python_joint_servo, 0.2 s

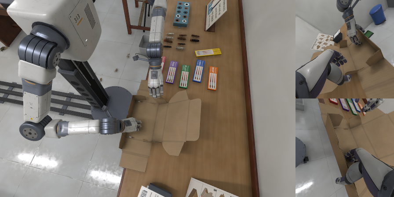R joints -24 39 5 119 50 -68 -28, 342 -316 824, -12 -11 -99, 76 63 -16, 78, tips 16 2 125, 21 91 125, 3 99 124, -13 89 122, -27 88 109. L joints 75 20 -102 101 60 -33 3, 454 -110 933, 18 -10 -98, -5 99 -12, 43, tips 15 -18 124, 21 -76 125, 4 -76 125, -12 -76 122, -28 -78 109. Torso joints 783. Base. Camera 518 -500 1676, -11 41 -90, 98 20 -3
right.servo_j([-0.410, 0.673, 0.096, 2.082, 0.868, -1.188, -0.485])
right.gripper.move(0.078)
right.move_thumb(0.016, 0.002, 0.125)
right.move_index(0.021, 0.091, 0.125)
right.move_middle(0.003, 0.099, 0.124)
right.move_ring(-0.013, 0.089, 0.122)
right.move_little(-0.027, 0.088, 0.109)
left.servo_j([1.315, 0.341, -1.787, 1.767, 1.049, -0.571, 0.060])
left.gripper.move(0.043)
left.move_thumb(0.015, -0.018, 0.124)
left.move_index(0.021, -0.076, 0.125)
left.move_middle(0.004, -0.076, 0.125)
left.move_ring(-0.012, -0.076, 0.122)
left.move_little(-0.028, -0.078, 0.109)
torso.move(0.783)
base.move(0.000, 0.000, 0.000)

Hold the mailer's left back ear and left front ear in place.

right.servo_j([-0.400, 0.675, 0.081, 2.065, 0.860, -1.205, -0.480])
right.move_thumb(0.015, 0.000, 0.125)
right.move_middle(0.004, 0.095, 0.125)
right.move_ring(-0.013, 0.087, 0.122)
right.move_little(-0.028, 0.089, 0.109)
left.servo_j([1.275, 0.303, -1.817, 1.667, 1.075, -0.510, -0.012])
left.gripper.move(0.038)
left.move_thumb(0.015, -0.019, 0.124)
left.move_index(0.021, -0.075, 0.125)
left.move_middle(0.004, -0.074, 0.125)
left.move_ring(-0.012, -0.072, 0.122)
left.move_little(-0.028, -0.074, 0.109)
